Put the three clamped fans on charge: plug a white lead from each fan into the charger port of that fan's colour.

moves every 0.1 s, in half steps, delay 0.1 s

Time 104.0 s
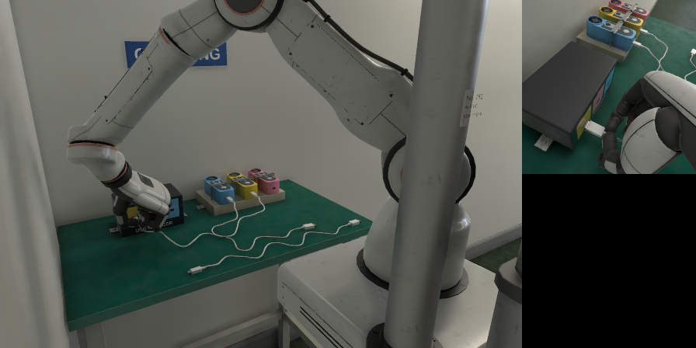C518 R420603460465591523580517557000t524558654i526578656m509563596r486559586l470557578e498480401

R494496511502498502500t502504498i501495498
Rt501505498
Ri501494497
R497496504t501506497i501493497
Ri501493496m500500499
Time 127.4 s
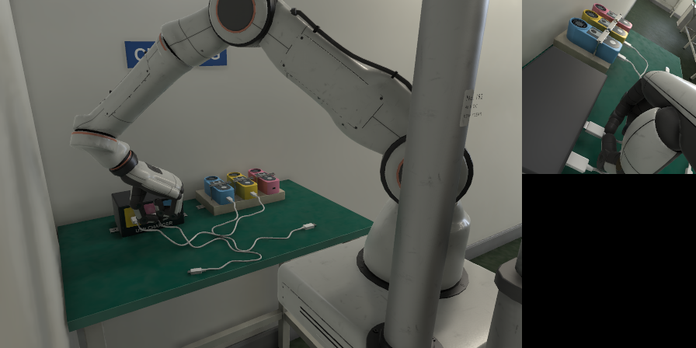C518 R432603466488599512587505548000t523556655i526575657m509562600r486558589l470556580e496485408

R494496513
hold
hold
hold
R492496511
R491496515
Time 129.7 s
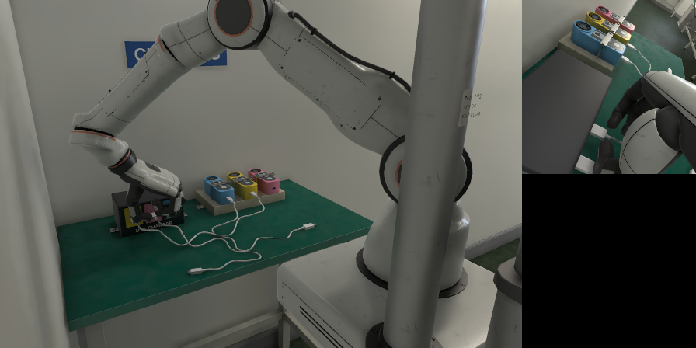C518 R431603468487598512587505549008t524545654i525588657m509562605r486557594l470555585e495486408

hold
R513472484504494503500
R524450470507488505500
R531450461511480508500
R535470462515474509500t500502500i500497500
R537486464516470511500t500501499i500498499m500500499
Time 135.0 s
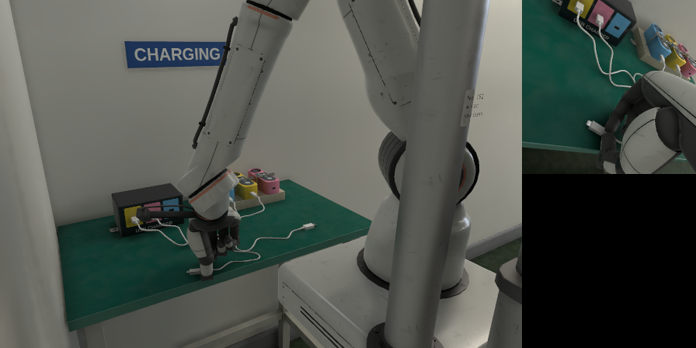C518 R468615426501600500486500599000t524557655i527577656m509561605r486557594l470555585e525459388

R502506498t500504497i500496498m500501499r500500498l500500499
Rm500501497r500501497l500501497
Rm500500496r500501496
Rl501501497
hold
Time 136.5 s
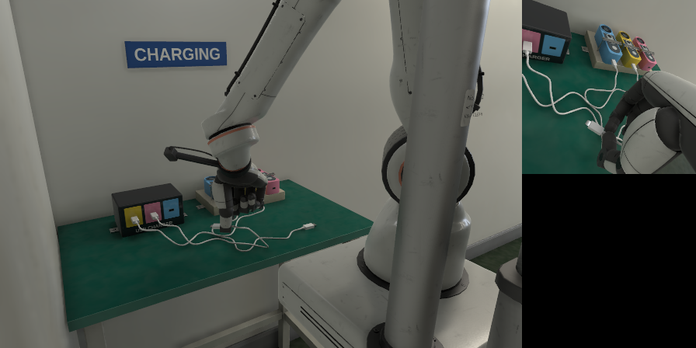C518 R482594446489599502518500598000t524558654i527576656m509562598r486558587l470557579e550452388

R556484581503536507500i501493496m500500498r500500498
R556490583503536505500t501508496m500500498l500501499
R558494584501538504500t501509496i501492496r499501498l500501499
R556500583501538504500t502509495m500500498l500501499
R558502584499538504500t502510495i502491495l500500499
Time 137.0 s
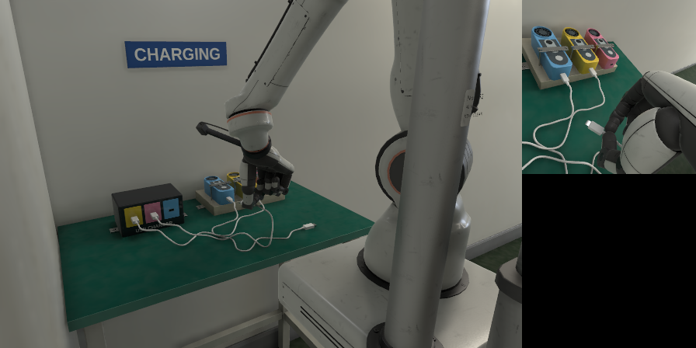C518 R497592469484599506549503587000t524558655i526576657m509562595r486559584l469558577e550452392

R556504585498538502500i502490495m500500498r500501498l501500499
R556506585498536502500t502511494i502490494l501500498
R556510583495536503500t502512494i502489494m500501498
R556514585493536505500r500501499
R548520584493534503500t502513493i502488493m500501498r500501498l500501499
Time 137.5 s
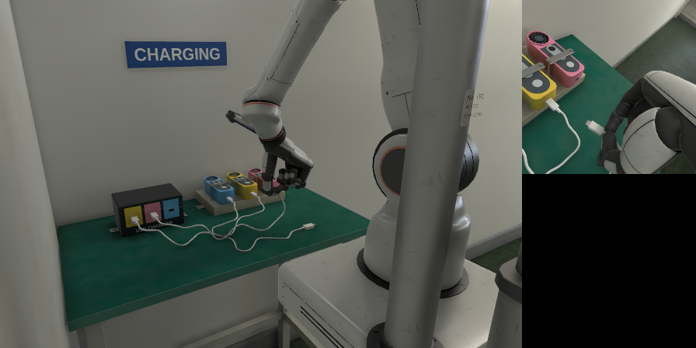C518 R511594492482598505575510565000t524558655i526576657m509563592r486560582l470558575e545455405

R538528580493528503500
R522532567496520501500t503514492i503487492l500501499
R509532548498512502500i503486492m500500499r500500499l500500499
R498528532502506500500t503515492m500500498r500501498
R494520519
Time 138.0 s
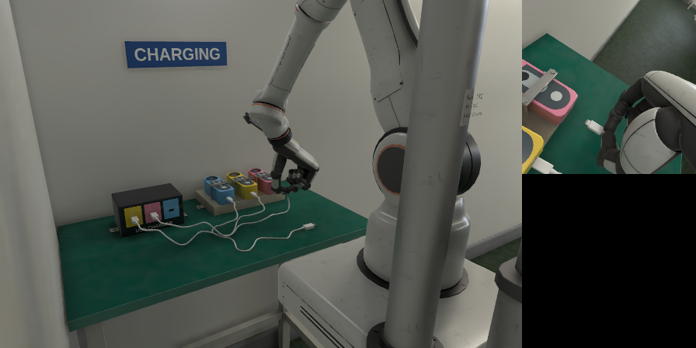C518 R516602508480598503584515552000t525558655i528576657m509564590r486561580l469559573e540462421

R496510509502502498500t501515492l501500499
hold
hold
hold
hold
hold
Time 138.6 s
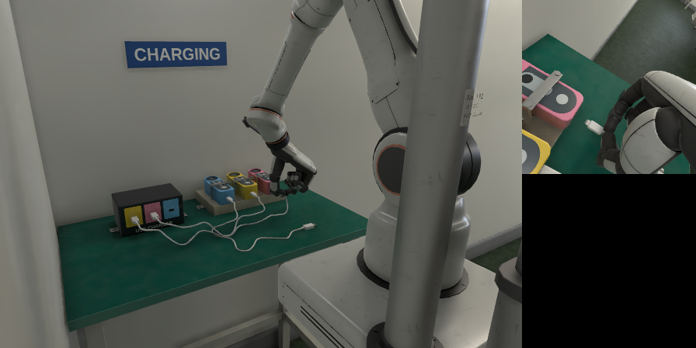C518 R516603510481598504585514551000t525558655i528576657m509564589r486561579l469559572e539463422

R500498498
hold
R500498498
hold
R500498498
hold
R499496504496498497500
R498496512493496495500
R497494516493496493500
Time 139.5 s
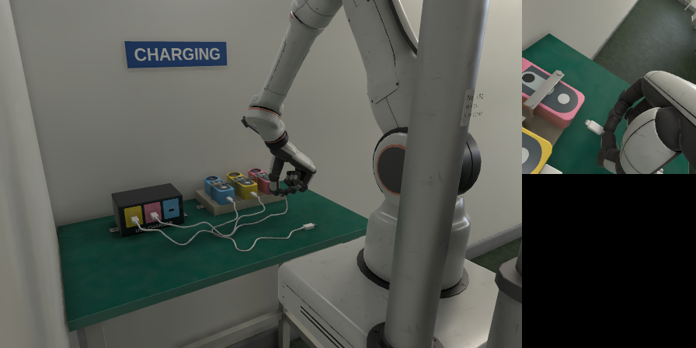C518 R515603510483599501584514552000t525558655i528576657m509564589r486561579l469559572e538464424

R497494514493498493500
R496496511
R494498509
R495498507
R497498506
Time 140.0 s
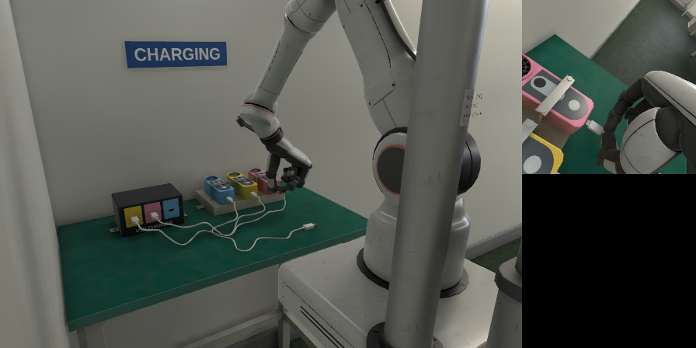C518 R514602514486599498584513552000t525558655i528576657m509564589r486561579l469559572e536467426

R497498508
R497498508
R494496509
R492494513
hold
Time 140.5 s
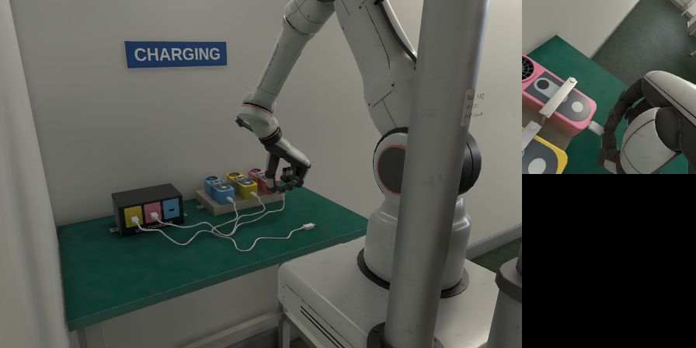C518 R513603515486599498585513552000t524558655i528576657m509564589r486561579l469559572e536467427

hold
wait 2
R492496511
R490494512
R489494514
R487494516502496500500
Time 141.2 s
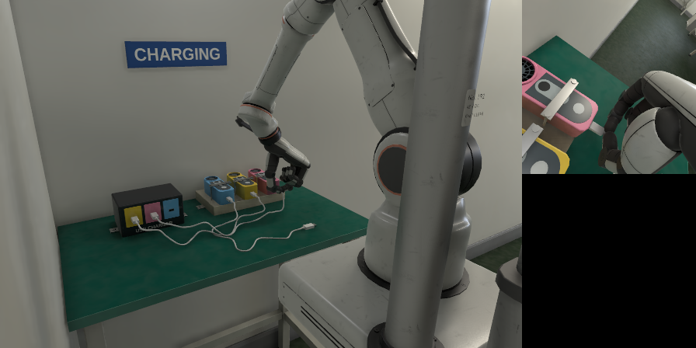C518 R513603515486599498585513551000t523559655i528576657m509564589r486561579l469559572e535468428

hold
hold
R487494516
R485494518
R484492519
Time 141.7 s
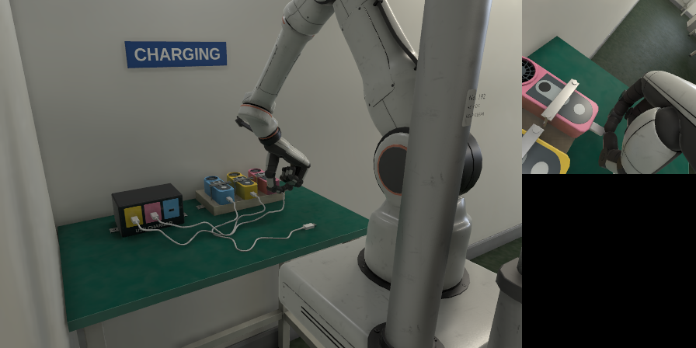C518 R513603516486599498585513552000t522559655i528576657m509564589r486561579l469559572e535468428

R485494518
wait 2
R485494518
hold
R487494514
R492494509r499500500
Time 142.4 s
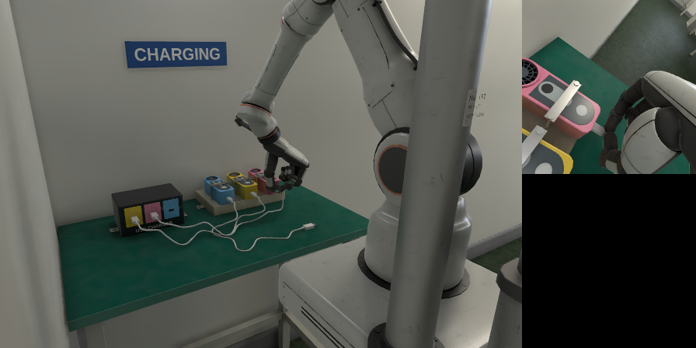C518 R513603516486599498585513551000t522559655i528576657m509564589r486561579l469559572e535468428

R493494505t504508494i501491494m500499503r499499502l501499502
R495494503t502496499i499502498m499499508r500499506l501498508
Rt502488500i498510499m500496512r500497512l501498507
R495494503t501486500i498511500m500498511r500498506l501498509
Rt500490501i498510501m500498506r500500503
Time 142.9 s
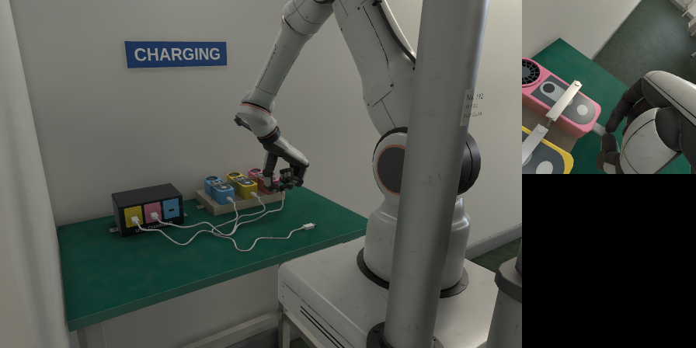C518 R512602516486599499584512553002t525549654i526585656m509560601r486558590l470556581e535468428

Rt500497500m500501503r500500503
Ri499500500m500501502r500499504
Ri500498500m500502502l500500501
Rr500499502
hold
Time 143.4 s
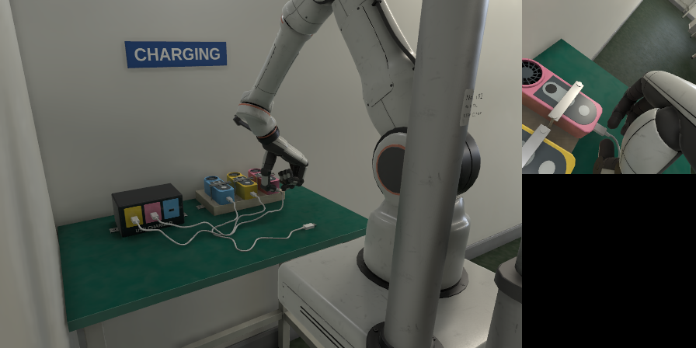C518 R512602516486599498584512553008t524546654i525588657m509562605r486557594l469555585e535468428

R502498498
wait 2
R509474483504506503500
R516452468507514505500
R515452462513522506500
R513474464517528507500t500501500i500498500
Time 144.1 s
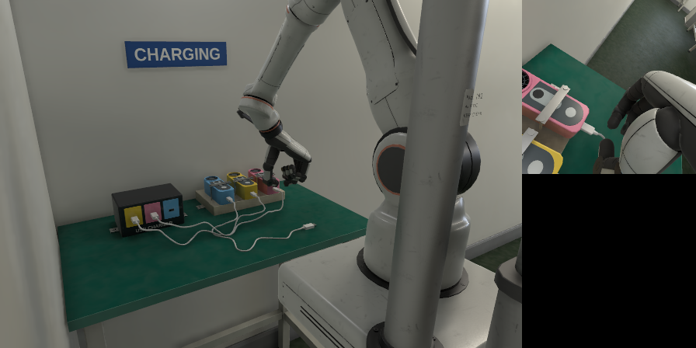C518 R514595512483598506588513545008t524546654i525588657m509562605r486557594l470556585e539462420

R510488467519530508500i500498499m500500499r500500499l501500499
R510494469519530508500i500499500m499500500r500501500l501500500
R510498469517532505500t500501499i500498499r500500499l500500499
R508500469515532505500t500501500i500499500m500500501r500500501l500500501
R508500467511534506500t500502499i500498499m500500499r500500499l500500499
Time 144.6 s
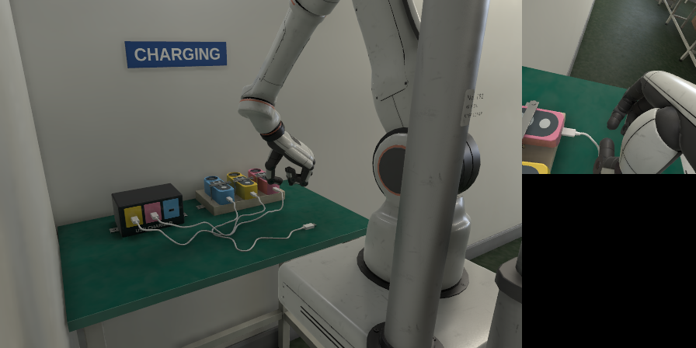C518 R516593504482594528597513520005t525547654i525586656m509561605r486557593l470555584e540459414

R508498467509536508500t500500501i500500501m500500501r500500501l501500500
R508500467504536509500
R508500467501536508500
R510498469496534509500i500500499m500501500
R510498469494534513500i500500499
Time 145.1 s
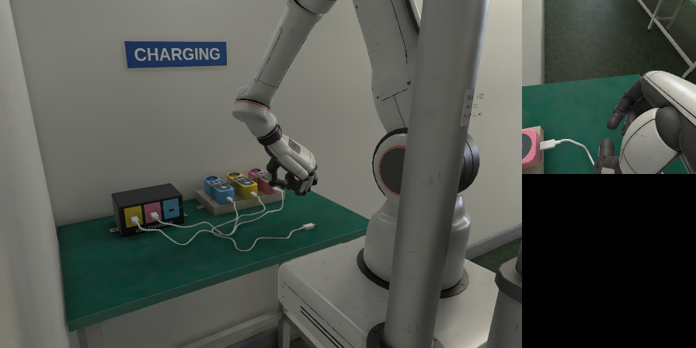C518 R518593496486592538597520487005t525547655i525586657m509561606r486557594l470555584e540459412

R509500471492534513500
R509500471492534513500
R509502473490534510500
R507502473488534508500
R507504475487534506500
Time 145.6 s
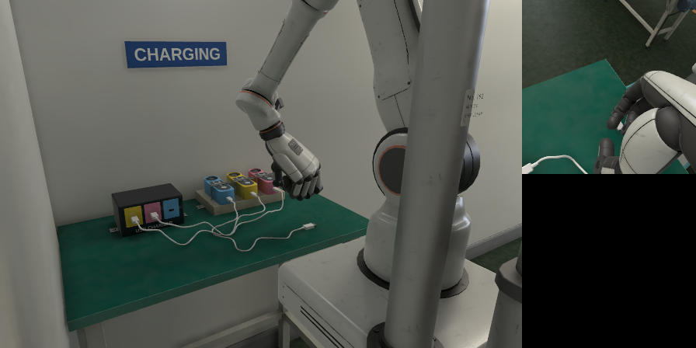C518 R521593488488593535585528455006t525547655i525587656m509562605r486557594l470555584e541458412

R507506475485534503500
R506508477483532503500
R506508481482530501500
R507510483480530500500
R507512483478528500500
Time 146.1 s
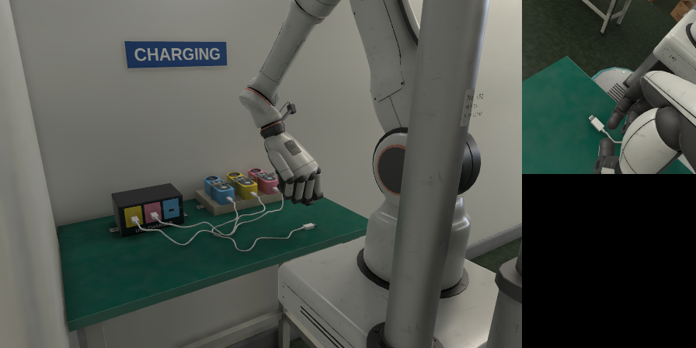C518 R522596482496597523566519427006t525547655i525587656m509562605r486557594l470555584e540462420

R507516483476528500500
R507522483475528502500
R507532485479524502500
R507540485483520503500
R504542491489512502500
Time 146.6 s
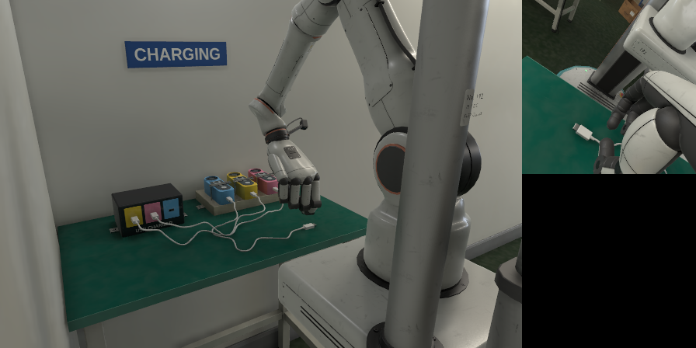C518 R524604476498600503546503411006t525547655i525587656m509562605r486557594l470555584e538470432

R503536494496506501500
R503520496
R502504498500500502500
hold
hold
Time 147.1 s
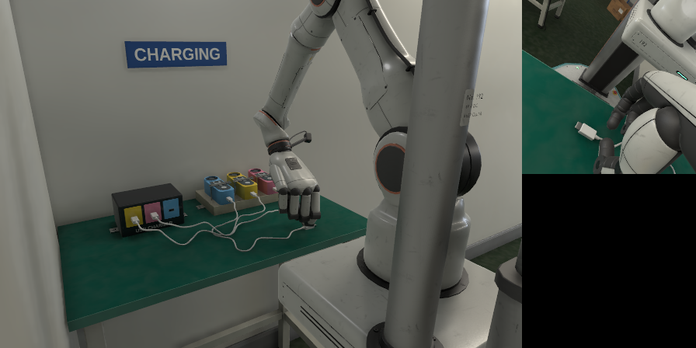C518 R524609476498600500544501410006t525547655i525587656m509562605r486557594l470555584e537473436

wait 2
R504510501
R503522505502500498500
R504524503
R502520500
R502512498
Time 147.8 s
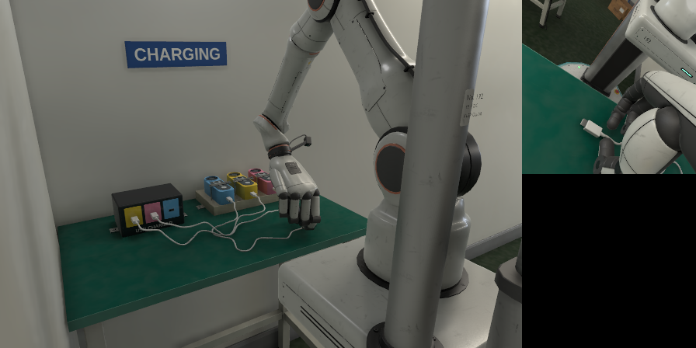C518 R525613477499600501544501410006t525547655i525587656m509562605r486557594l470555584e536475438

R500506498t500503500i500497500
R500504498t500505500i500495500
hold
Rt500504500i501495501
R502500500t500503500i501496501
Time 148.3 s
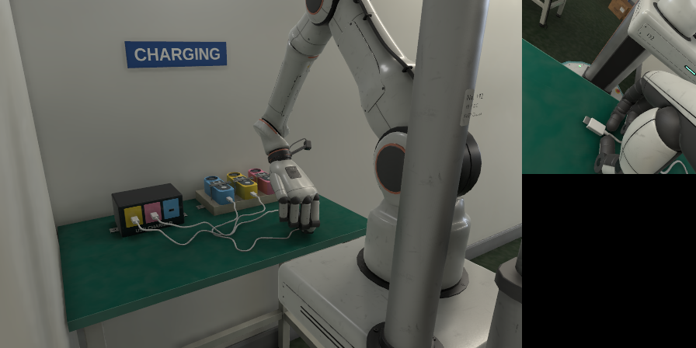C518 R525615477498600501544501410000t525552655i526583656m509562605r486557594l470555584e536476439

Rt500503499i501495500
Rt500503500i500495500
Rt500504500i500495500
Ri500496500
Rt500499500i501495500
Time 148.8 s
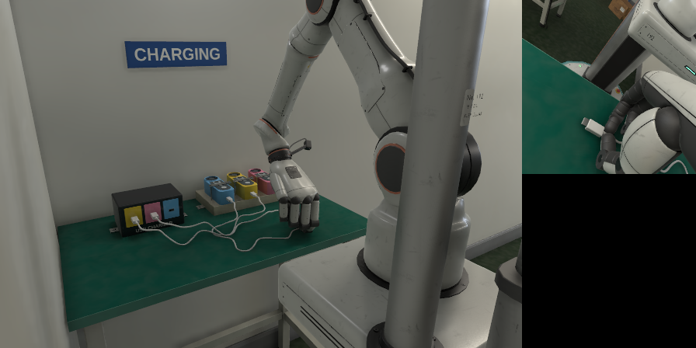C518 R525614477498600501544502410000t524555655i527576657m509562605r486557594l470555584e536476439

Rt500501499i500499499
Rt500505498i500496498m500500498r500500498l500500499
Ri500497498m500500497r500501496l500500498
Rm500500496l500501497
Rr500501497
R500498498m500500498l500500498
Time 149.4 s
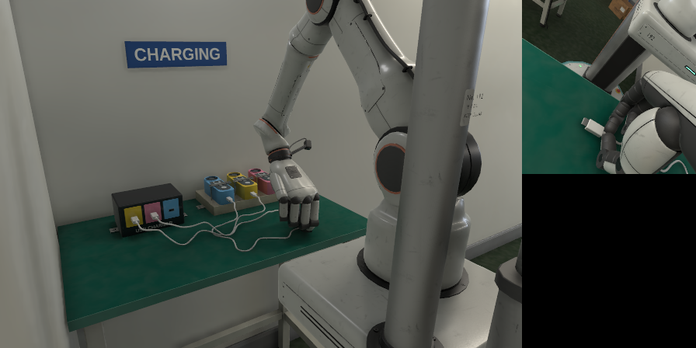C518 R525615477498600501544502410000t524556655i526576657m509562601r486558590l470556582e536476439

R498480498502498500500
R492458497504494501500
R479442492510486502500t501504498i501496498m500500499r500500499
R468438488518480503500m500500498l501501499
R460448487522474502500r499500498
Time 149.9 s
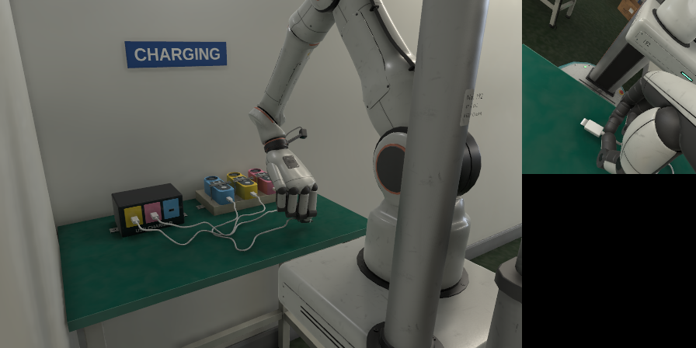C518 R520604476496600509552509415000t524557655i527575657m509562600r486558589l470556580e537468429

R458460486524472504500
R456470486521470506500
R458474486521470506500
R455478488519468506500r500500501
R453480487517468505500m500500501
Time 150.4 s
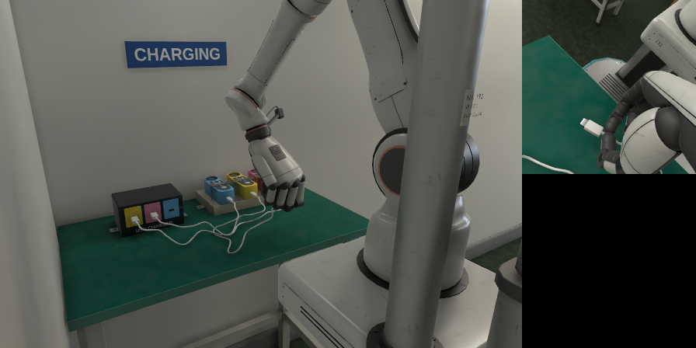C518 R507595473487595527573528437000t524557655i527575657m509562599r486558588l470557579e538459412

R452482487513466504500
R449486489511466504500
R449490489510464502500
R447492488508464499500
R445494488509464497500
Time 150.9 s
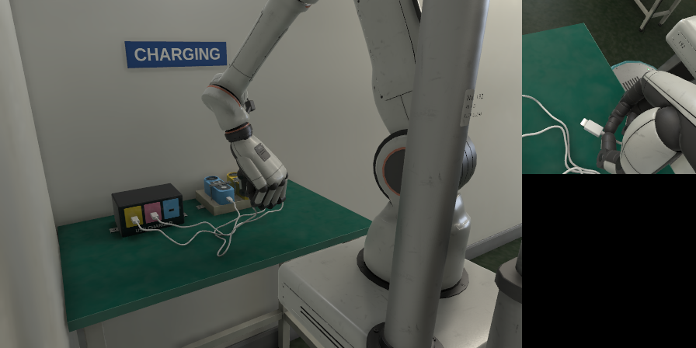C518 R492592470475592531588535468000t524557655i527576657m509562600r486558588l470557580e537457404

R441496489507464495500
R441500489505464495500
R441502489505464495500
R441502489503464494500t500505498
R441502491501464492500t501505497i501495497m500500499r500500499
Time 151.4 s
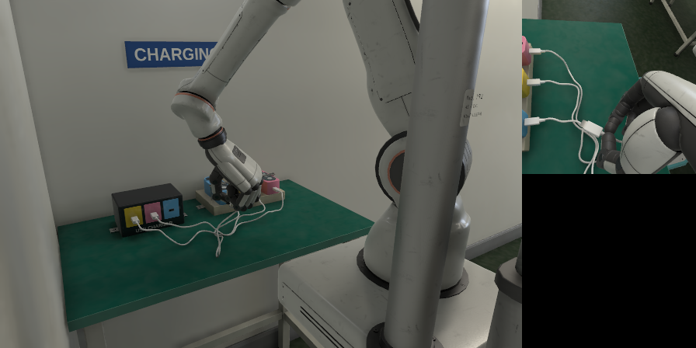C518 R476592467471592526595530501000t524557655i527576657m509562600r486558588l470557580e530459403

R439502491499462492500t501506497i501494497m500500498l500500499
R439504491497464491500r500501498
R441506491496466491500t501507496i501493496m500500498r500501498l500500498
R440510493494464489500t501508496
R442514497492466488500i501492496m500500498r500500498
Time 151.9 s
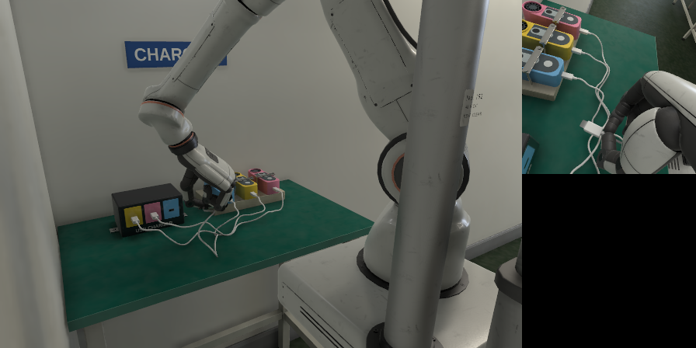C518 R459594464474596513592520533000t524557655i526575657m509562597r486559586l469557578e520464404

R442520504492470488500t501509495
R452528509496476491500i502491495m500500498r500501498l501501499
R461532515497482493500t501510495
R474528518t501511494i502490494m500500498l501501499
R487520516500496500500i502489494r500500498l500500499
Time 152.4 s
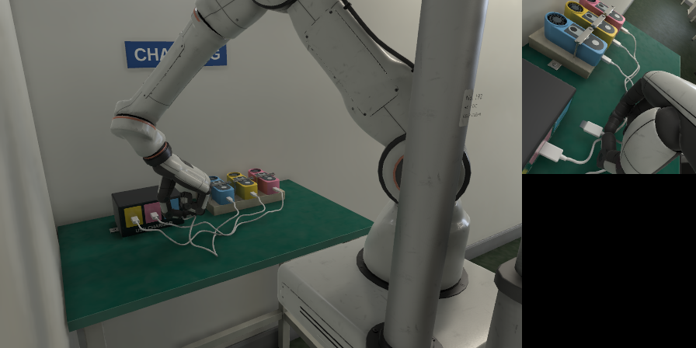C518 R446602466482598504585514550000t524557655i527575657m510562594r486559584l470558576e508474408

R496510509502498502500t501512494m500501498l500500499
Ri503488493r499501498l500500499
Rt502513493m500500498l501501499
Rt501514492i501487492r500501498l501501499
Ri500486491m500500498l501501498
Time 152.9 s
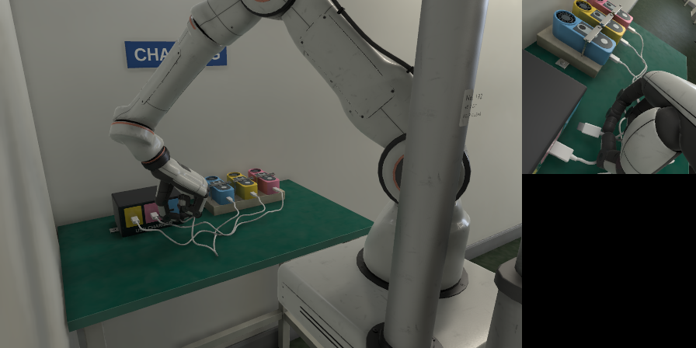C518 R445603467481598505585514551000t523557655i528575657m510563592r486560582l469559575e507474409

Rt503515492l500500499
Ri503485491r500501499l500500499
R502498500m500501499r499501499
hold
Rr500500499
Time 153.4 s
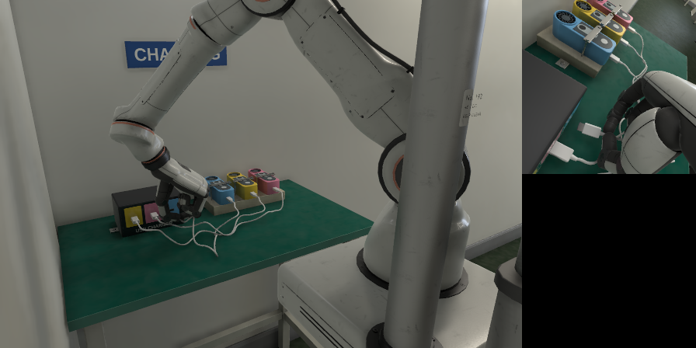C518 R445603468481598505585514551000t523557655i529575657m510564590r485561580l469559573e507474409

Rt503516491l500500499
hold
R508498503498502498500t503513493i501487492m500500499
R514498511497508493500t502512494i500488493
R525502521496512491500t502511495i498490494
R533508528494516487500t503508496i496493496
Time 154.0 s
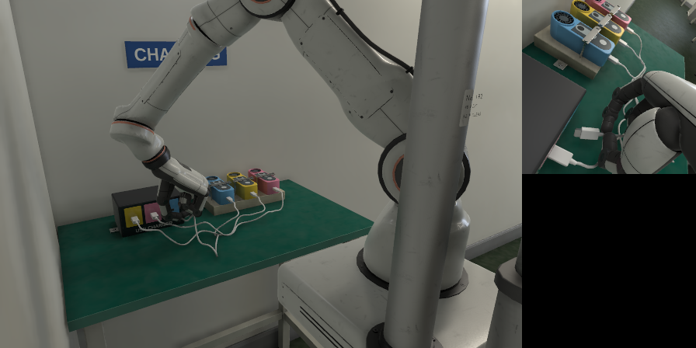C518 R447603469484599504587512547000t521558655i530574657m510564589r486561580l468559572e506476411

R537512533493518484500t505505498i499495497m500500501l501500501
R537520533493518484500m500499502r499500501l501500502
R531524528494516487500
R523524518496510491500t506506497i501494497l501500501
R514522511497506493500t506504498i501496498
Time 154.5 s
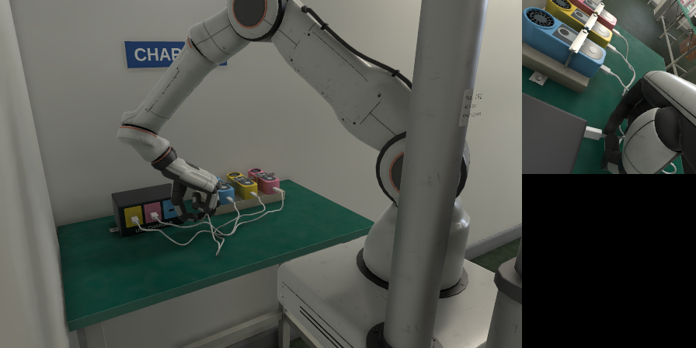C518 R456609477497600499594503533000t519558655i526574657m510563590r485561581l469559574e501485419

R509518506m499500501r500499501
R506514501m499500502l501499501
R502510500m500500502r500499502
R502508500m500500502l501499501
R502506500
